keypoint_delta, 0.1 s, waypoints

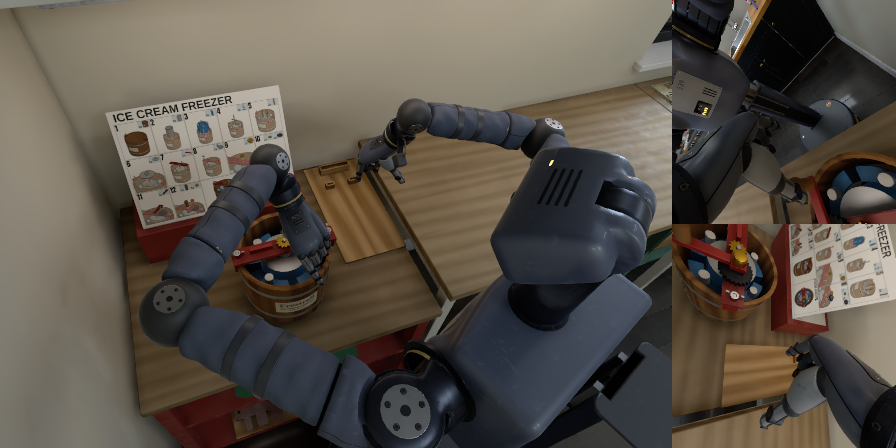R 156 781 772, 29 95 7, -93 27 24, 68, tips 15 -10 124, 15 102 125, 6 44 74, -10 40 66, -21 39 60. L -12 751 504, 20 97 15, -46 -5 89, 69, tips 15 11 123, 15 -104 124, 6 -44 74, -9 -40 66, -21 -39 60. Base. Camera 1063, 5 78 62, 100 -6 0

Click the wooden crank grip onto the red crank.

R499501499504498501496500502t499501500i500501500m500501501r500500499l500500500 L470512481532496498508496498t500499500i500501501m500500501r500500500l500500500 B500500499
